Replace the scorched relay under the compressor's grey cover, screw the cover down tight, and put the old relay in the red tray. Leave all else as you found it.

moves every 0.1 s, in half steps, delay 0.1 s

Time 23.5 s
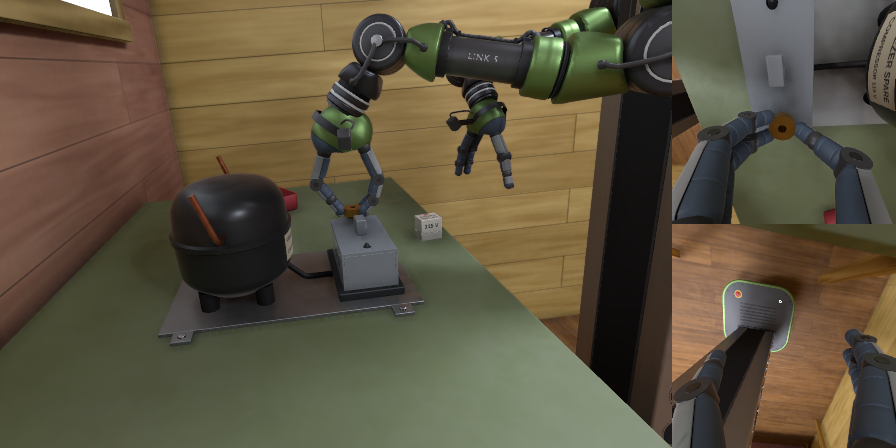C519 R579563493500600500463500593126t500425646i512574647m488574647e656486516 L507555426506600500400506503019t500519644i512481646m488483646e604506403

L503500496500394500500
L503500496500380502500
L503500496498372502500t500485494i500514495m500512496
L503500496498370502500t500483493i500516494m500513495
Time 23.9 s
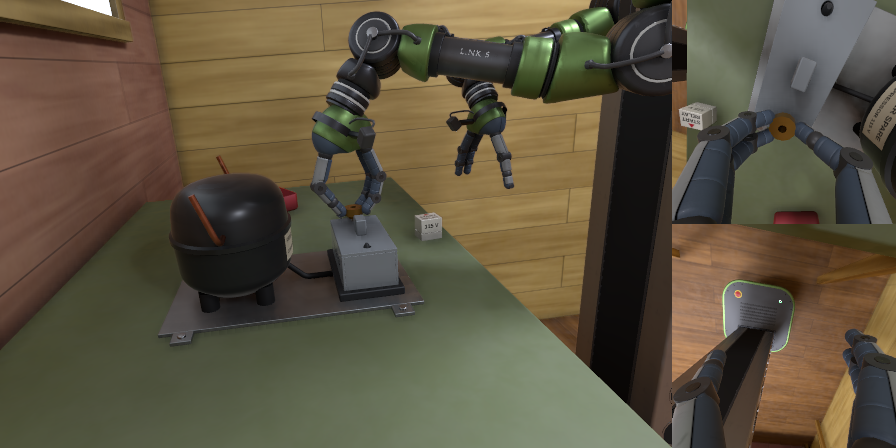C519 R579563493500600500463500593126t500425646i512574647m488574647e656486516 L507555426506600503410506457019t500519644i512481646m488483646e601506405

L503500496498370502500t500481492i500517493m500515494
L504500499498370500500
L504500499498382500500i500517494
L504500499498402500500m500514495
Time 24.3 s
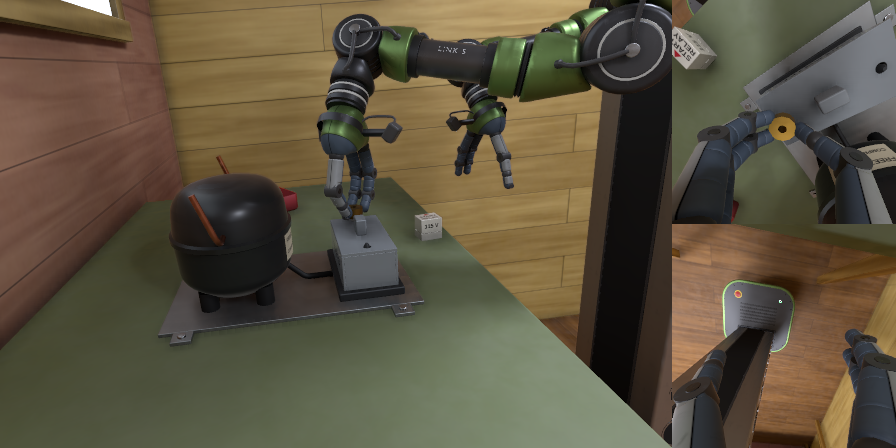C519 R579563493500600500463500593126t500425646i512574647m488574647e656486516 L507555426502600505457506410019t500519644i512482646m488484646e594505408

L502498498498432500500
L502494498500460500500
L502492498
hold
